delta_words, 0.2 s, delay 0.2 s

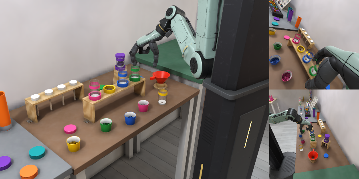R 58 507 1245, -1 100 0, -97 0 24, 77, tips 19 8 149, 31 104 150, 8 104 150, -13 48 79. Camera 733, 1 47 89, 100 -2 0

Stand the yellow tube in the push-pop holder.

R right 77 down 60 away 2 ccw 10 tipright 1 open 1t500500500i500501500m500500500r500500500
